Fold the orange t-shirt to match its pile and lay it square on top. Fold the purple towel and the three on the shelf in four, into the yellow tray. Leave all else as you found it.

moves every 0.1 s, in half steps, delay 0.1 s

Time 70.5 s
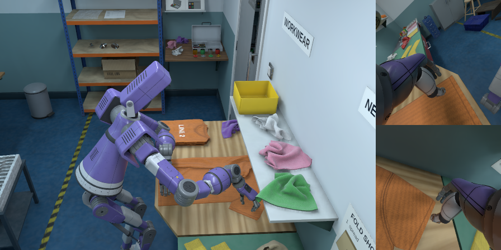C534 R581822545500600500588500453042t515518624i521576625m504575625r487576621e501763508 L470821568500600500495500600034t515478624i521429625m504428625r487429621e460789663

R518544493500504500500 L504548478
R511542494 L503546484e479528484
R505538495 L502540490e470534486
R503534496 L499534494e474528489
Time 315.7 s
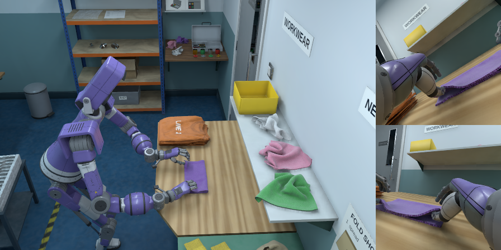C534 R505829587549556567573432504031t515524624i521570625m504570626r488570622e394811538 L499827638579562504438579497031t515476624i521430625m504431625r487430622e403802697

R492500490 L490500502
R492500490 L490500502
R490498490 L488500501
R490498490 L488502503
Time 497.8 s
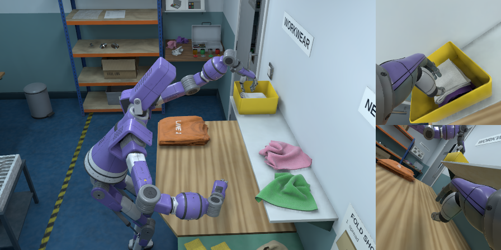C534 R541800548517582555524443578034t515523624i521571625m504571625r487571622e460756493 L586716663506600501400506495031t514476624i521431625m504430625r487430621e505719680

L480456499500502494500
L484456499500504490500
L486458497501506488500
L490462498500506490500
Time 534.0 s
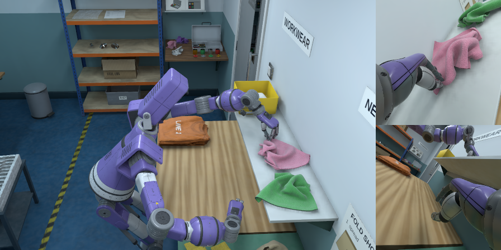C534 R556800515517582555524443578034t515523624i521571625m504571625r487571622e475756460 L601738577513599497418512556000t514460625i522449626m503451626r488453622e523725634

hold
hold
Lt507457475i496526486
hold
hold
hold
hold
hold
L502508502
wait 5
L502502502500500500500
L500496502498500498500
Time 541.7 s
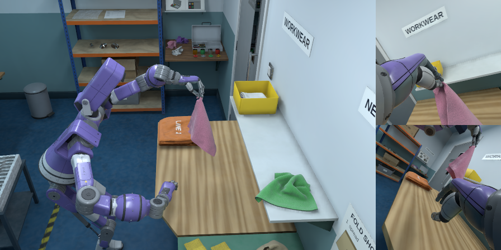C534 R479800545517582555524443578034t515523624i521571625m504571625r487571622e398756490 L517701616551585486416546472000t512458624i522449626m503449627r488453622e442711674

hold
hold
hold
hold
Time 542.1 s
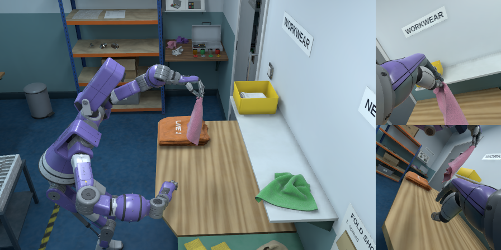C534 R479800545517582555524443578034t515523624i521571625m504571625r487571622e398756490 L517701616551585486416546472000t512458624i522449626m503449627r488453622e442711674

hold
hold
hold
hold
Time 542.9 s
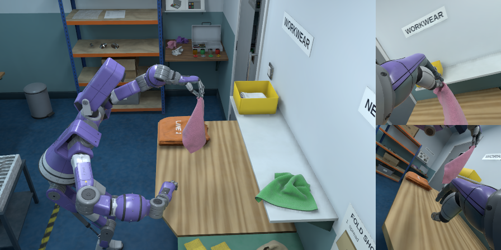C534 R479800545517582555524443578034t515523624i521571625m504571625r487571622e398756490 L517701616551585486416546472000t512458624i522449626m503449627r488453622e442711674

hold
hold
hold
hold
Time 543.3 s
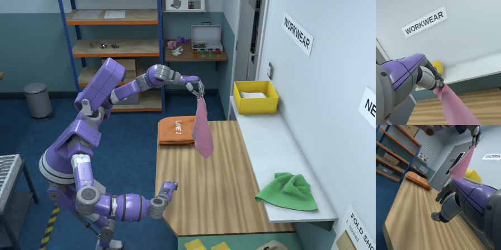C534 R479800545517582555524443578034t515523624i521571625m504571625r487571622e398756490 L517701616551585486416546472000t512458624i522449626m503449627r488453622e442711674

hold
hold
hold
hold
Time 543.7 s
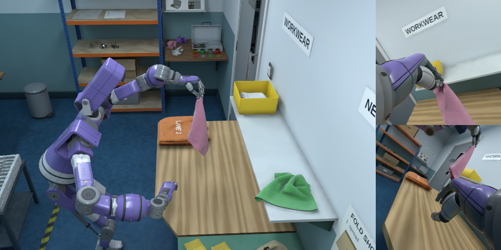C534 R479800545517582555524443578034t515523624i521571625m504571625r487571622e398756490 L517701616551585486416546472000t512458624i522449626m503449627r488453622e442711674

hold
hold
hold
hold
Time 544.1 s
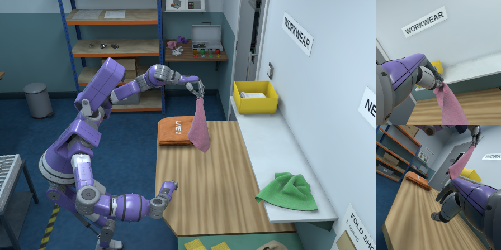C534 R479800545517582555524443578034t515523624i521571625m504571625r487571622e398756490 L517701616551585486416546472000t512458624i522449626m503449627r488453622e442711674

hold
hold
hold
hold
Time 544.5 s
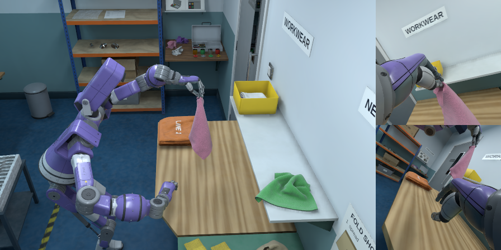C534 R479800545517582555524443578034t515523624i521571625m504571625r487571622e398756490 L517701616551585486416546472000t512458624i522449626m503449627r488453622e442711674

hold
hold
hold
hold
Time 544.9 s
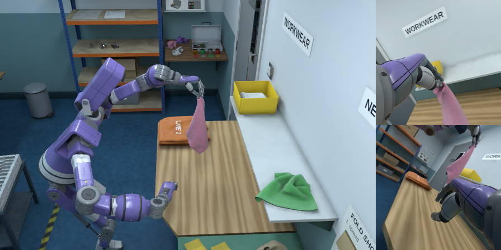C534 R479800545517582555524443578034t515523624i521571625m504571625r487571622e398756490 L517701616551585486416546472000t512458624i522449626m503449627r488453622e442711674

hold
hold
hold
hold
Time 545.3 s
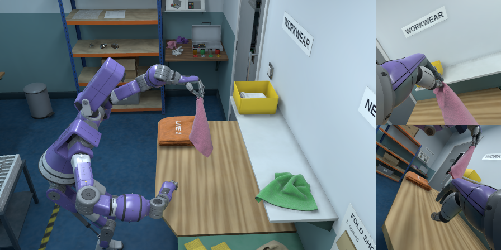C534 R479800545517582555524443578034t515523624i521571625m504571625r487571622e398756490 L517701616551585486416546472000t512458624i522449626m503449627r488453622e442711674

hold
hold
hold
hold
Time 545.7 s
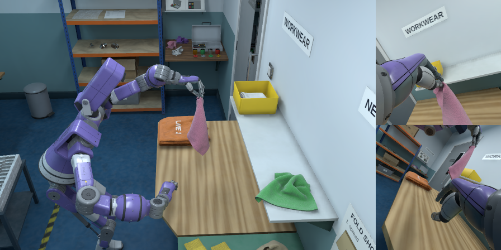C534 R479800545517582555524443578034t515523624i521571625m504571625r487571622e398756490 L517701616551585486416546472000t512458624i522449626m503449627r488453622e442711674

hold
hold
hold
hold
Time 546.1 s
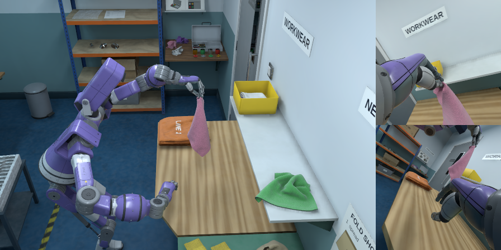C534 R479800545517582555524443578034t515523624i521571625m504571625r487571622e398756490 L517701616551585486416546472000t512458624i522449626m503449627r488453622e442711674

hold
hold
hold
hold
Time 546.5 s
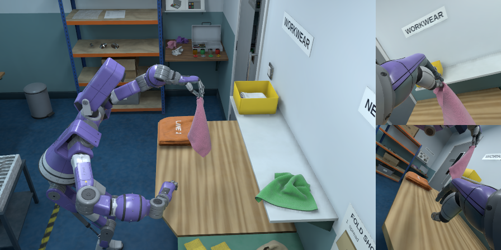C534 R479800545517582555524443578034t515523624i521571625m504571625r487571622e398756490 L517701616551585486416546472000t512458624i522449626m503449627r488453622e442711674

hold
hold
hold
hold
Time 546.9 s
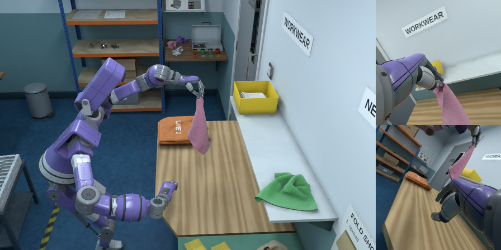C534 R479800545517582555524443578034t515523624i521571625m504571625r487571622e398756490 L517701616551585486416546472000t512458624i522449626m503449627r488453622e442711674

hold
hold
hold
hold
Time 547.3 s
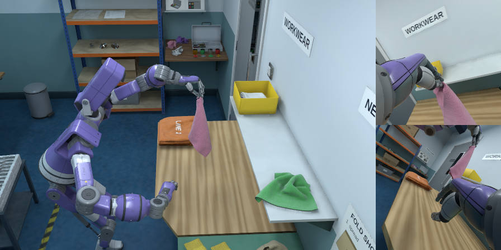C534 R479800545517582555524443578034t515523624i521571625m504571625r487571622e398756490 L517701616551585486416546472000t512458624i522449626m503449627r488453622e442711674

hold
hold
hold
hold
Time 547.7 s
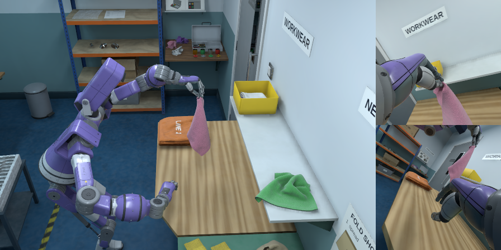C534 R479800545517582555524443578034t515523624i521571625m504571625r487571622e398756490 L517701616551585486416546472000t512458624i522449626m503449627r488453622e442711674

hold
hold
hold
hold
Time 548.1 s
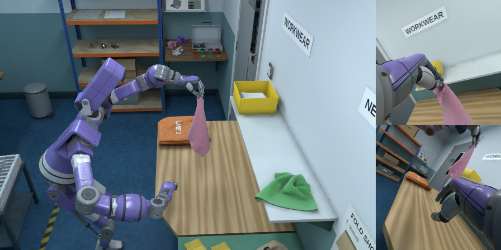C534 R479800545517582555524443578034t515523624i521571625m504571625r487571622e398756490 L517701616551585486416546472000t512458624i522449626m503449627r488453622e442711674

hold
hold
hold
hold
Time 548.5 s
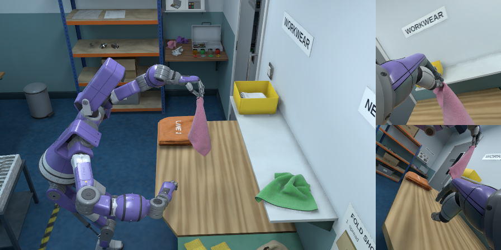C534 R479800545517582555524443578034t515523624i521571625m504571625r487571622e398756490 L517701616551585486416546472000t512458624i522449626m503449627r488453622e442711674

hold
hold
hold
hold
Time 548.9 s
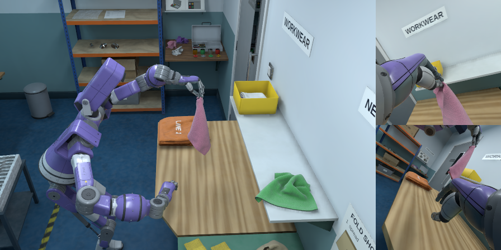C534 R479800545517582555524443578034t515523624i521571625m504571625r487571622e398756490 L517701616551585486416546472000t512458624i522449626m503449627r488453622e442711674

hold
hold
hold
hold
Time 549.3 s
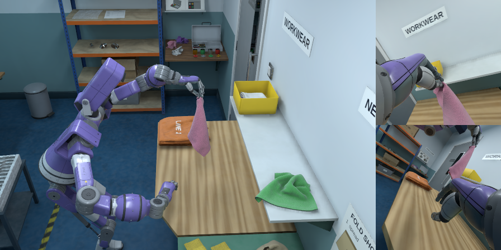C534 R479800545517582555524443578034t515523624i521571625m504571625r487571622e398756490 L517701616551585486416546472000t512458624i522449626m503449627r488453622e442711674

hold
hold
hold
hold
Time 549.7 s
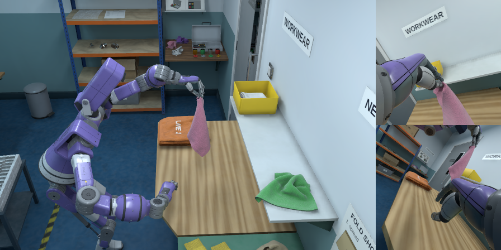C534 R479800545517582555524443578034t515523624i521571625m504571625r487571622e398756490 L517701616551585486416546472000t512458624i522449626m503449627r488453622e442711674

hold
hold
hold
hold
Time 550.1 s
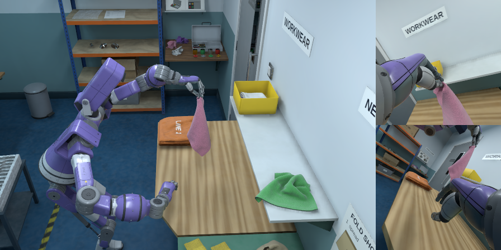C534 R479800545517582555524443578034t515523624i521571625m504571625r487571622e398756490 L517701616551585486416546472000t512458624i522449626m503449627r488453622e442711674

hold
hold
hold
hold
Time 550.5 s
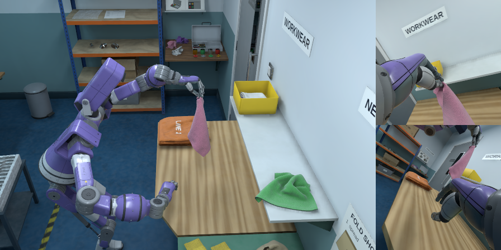C534 R479800545517582555524443578034t515523624i521571625m504571625r487571622e398756490 L517701616551585486416546472000t512458624i522449626m503449627r488453622e442711674

hold
hold
hold
hold
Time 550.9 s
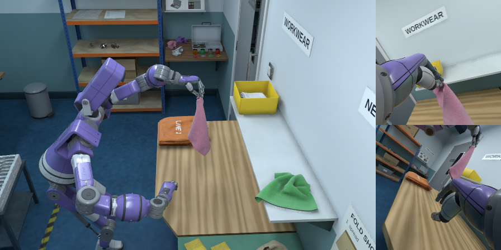C534 R479800545517582555524443578034t515523624i521571625m504571625r487571622e398756490 L517701616551585486416546472000t512458624i522449626m503449627r488453622e442711674

hold
hold
hold
hold
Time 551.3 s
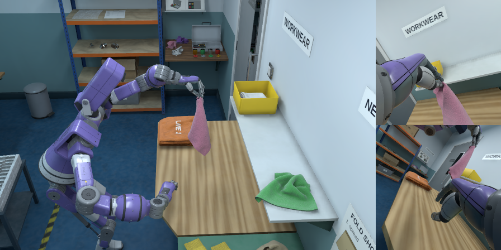C534 R479800545517582555524443578034t515523624i521571625m504571625r487571622e398756490 L517701616551585486416546472000t512458624i522449626m503449627r488453622e442711674

hold
hold
hold
hold
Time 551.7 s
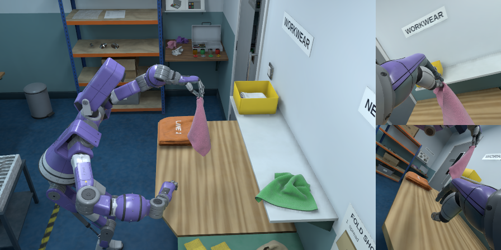C534 R479800545517582555524443578034t515523624i521571625m504571625r487571622e398756490 L517701616551585486416546472000t512458624i522449626m503449627r488453622e442711674

hold
hold
hold
hold
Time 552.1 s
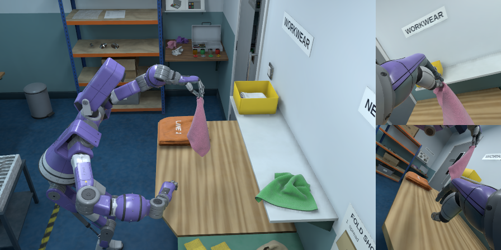C534 R479800545517582555524443578034t515523624i521571625m504571625r487571622e398756490 L517701616551585486416546472000t512458624i522449626m503449627r488453622e442711674

hold
hold
hold
hold
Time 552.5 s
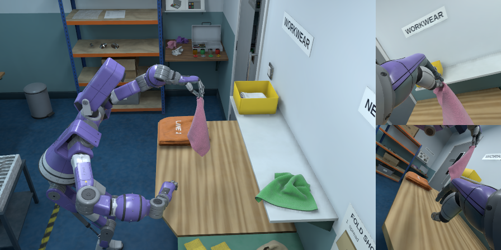C534 R479800545517582555524443578034t515523624i521571625m504571625r487571622e398756490 L517701616551585486416546472000t512458624i522449626m503449627r488453622e442711674

hold
hold
hold
hold
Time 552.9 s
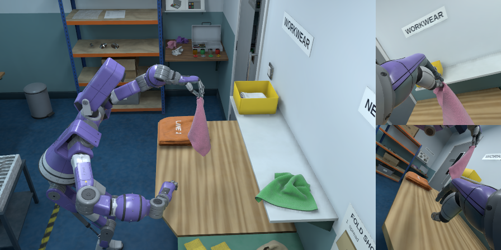C534 R479800545517582555524443578034t515523624i521571625m504571625r487571622e398756490 L517701616551585486416546472000t512458624i522449626m503449627r488453622e442711674

hold
hold
hold
hold
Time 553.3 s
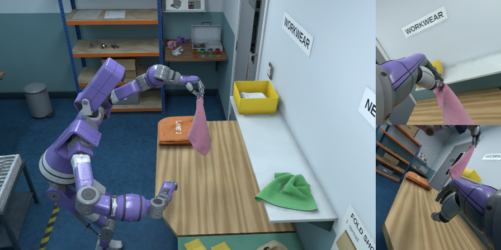C534 R479800545517582555524443578034t515523624i521571625m504571625r487571622e398756490 L517701616551585486416546472000t512458624i522449626m503449627r488453622e442711674

hold
hold
R500498504504502500500t500493500i500507500m500506500r500507500 L500502502502500500500
R500498506508504502500t500492500i500508500m500508500r500509500 L500502502502498502500
R502498508510506502500 L500502504504498502500
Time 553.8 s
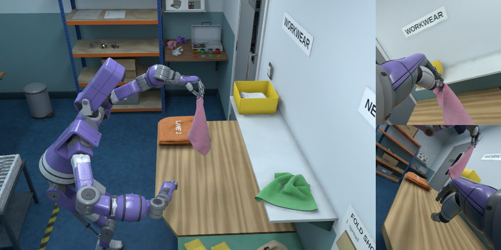C534 R479799545518581556525441577040t515519624i521575625m504575625r487575622e398756490 L517701617551585487416546472000t512458624i522449626m503449627r488453622e442711674

R502498510510506502500 L500504502504498502500
R499496512510506502500 L500506504506496502500
R499496512512506503500 L500504504506496504500
R502496510514506505500 L500504504506496504500
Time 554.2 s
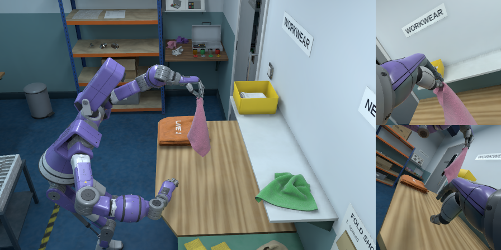C534 R479799547518578560529437572049t515515624i521579625m504579625r487580622e397757490 L517702617549586490415545472000t512458624i522449626m503449627r488453622e442711673

R501496512514508505500 L500504504506496504500
R501496514514508505500 L500506506506496504500
R499496516516508503500 L498506506506496504500
R499496518518508503500 L498506506508496504500
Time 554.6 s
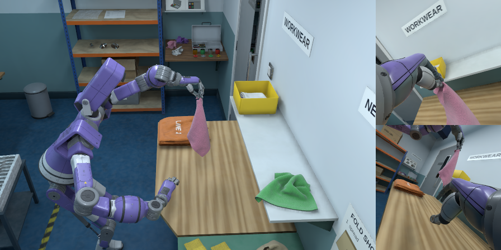C534 R480798550519571567535431563049t515515624i521579625m504579625r487580622e397758490 L517703619546588495415543471000t512459624i522449626m503449627r488453622e441710671

R501496516518510505500 L500506506508496504500
R501496518518510505500 L500506506508496504500
R501496518520510505500 L500508506508496504500
R501496520520510505500 L500508506508494504500
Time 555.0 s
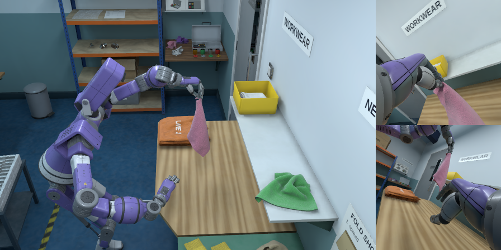C534 R480796554522563575541425551049t515515624i521579625m504579625r487580622e395759490 L517704620544590502414542471000t512459624i522449626m503449627r488453622e441709670

R501494520520512507500 L500508508508494504500
R499494522522512507500 L500508508510494506500
R499496520522512505500 L500508508510494506500
R501496522522512505500 L498508506510494506500
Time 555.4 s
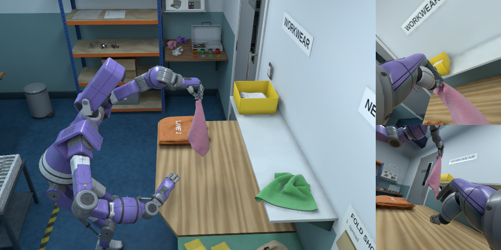C534 R480795559526552581549420535049t515515624i521579625m504579625r487580622e394762490 L517706622540591509414541470000t512459624i522449626m503449627r488453622e441708668

R501496522524512505500 L498508508510496504500
R501494524524512507500 L500508508510496506500
R501494524524514507500 L500510510510494506500
R501494524524514507500 L500510508510494506500
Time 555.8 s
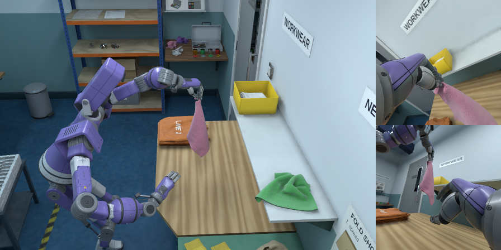C534 R481793564532539586555418517049t515515624i521579625m504579625r487580622e393766492 L516708624536592517413539470000t512459624i522449626m503449627r488453622e441708666

R499494526524514505500 L500510508512494507500
R499494528526512505500 L500510508512494507500
R499494526526512505500 L500510508512494507500
R501494526526514507500 L500510508510494506500
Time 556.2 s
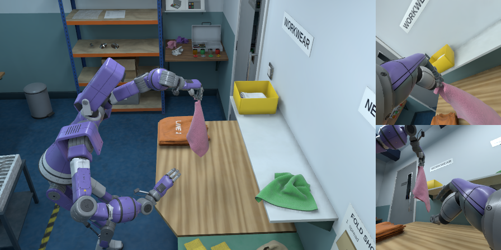C534 R481791569538525589559419497049t515515624i521579625m504579625r487580622e390773494 L516710626531592526413538470000t512459624i522449626m503449627r488453622e441707664

R501496526524514507500 L500510508510492506500
R499494528526514507500e487546525 L500512508512494507500
R499494528526514507500 L500510510512494507500
R501494526524514507500 L500510508510494506500
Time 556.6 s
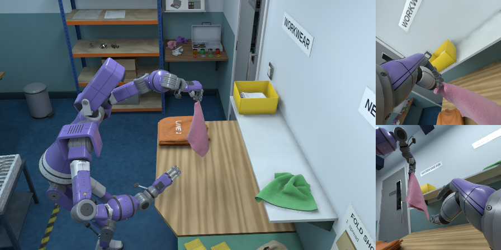C534 R481790575546511588562425477049t515515624i521579625m504579625r487580622e387783498 L516713628525591534412536468000t512459624i522449626m503449627r488453622e441707661

R501494528526514507500 L500510508510494506500
R501494526524514505500 L500510508510494504500
R499494526524514505500 L500510510512494507500
R499494526524512507500 L500510510512494507500
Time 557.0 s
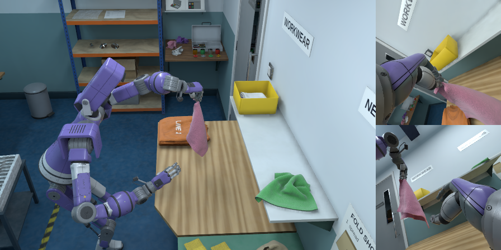C534 R482788580555498584562433458049t515515624i521579625m504579625r487580622e384794507 L515715630520589541412535467000t512459624i522449626m503449627r488453622e441707658

R499494528524512507500 L500510508510494506500
R501494528524514507500 L500510508510494506500
R501494526524514507500 L500512508510494506500
R499494526524512505500 L500510508510494504500
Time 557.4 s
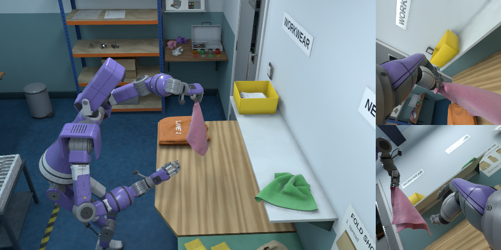C534 R482786585563488577560445442049t515515624i521579625m504579625r487580622e379805519 L515717632513586549412533466000t512459624i522449626m503449627r488453622e441708656

R499494526522512505500 L500510506510494504500
R501494524522512505500 L500510506510494506500e495496488
R501494524522512505500 L500510508510496506500e496492490
R499494524520510505500 L500506508508496504500
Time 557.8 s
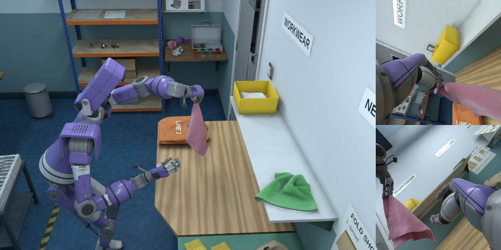C534 R482784590570478568556458429049t515515624i521579625m504579625r487580622e375813534 L515719634508583555412532464000t512459624i522450626m503449627r488453622e441708653

R499494524518510507500 L500508506508496504500
R499494520518510505500 L500510506508496504500
R499494520518510505500e502510542 L500508506508496504500
R501496520518508505500e509508532 L500506508508494504500
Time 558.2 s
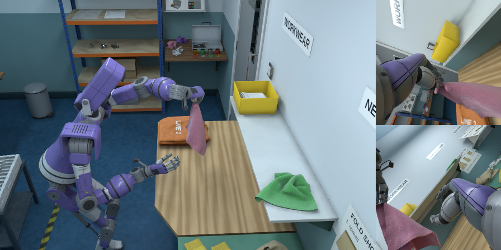C534 R482783595575472559552470420049t515515624i521579625m504579625r487580622e373817547 L515720636504580560412531464000t512459624i522450626m503449627r488453622e441708651

R501494518516508505500e509506532 L500506506508496504500
R501494518516508505500e507504532 L500508504506496504500
R499496518516508505500e509502530 L500506506506496504500
R499496516514508503500e509502526 L500506504506496504500
